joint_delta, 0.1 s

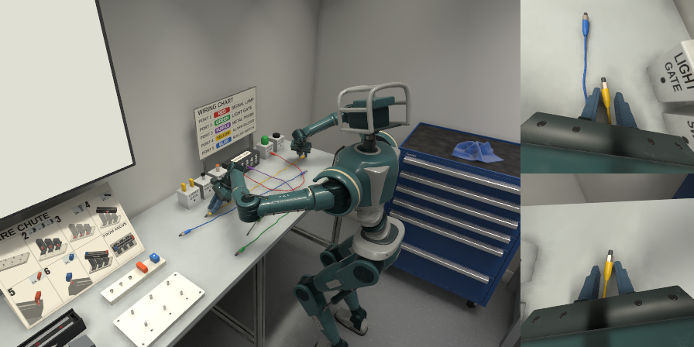R joints 106 44 -121 101 -109 92 132, 496 -340 887, 15 -56 -81, -97 -26 0, 27. L joints 80 47 -85 91 -131 100 107, 555 363 888, 25 54 -80, 91 -42 0, 27. Torso joints 330. Base. Camera -317 1163 1774, 51 -69 -52, -80 -60 0

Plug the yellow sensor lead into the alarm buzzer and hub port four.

R488503495495487487501500 L489504498493493477497500 B500500500
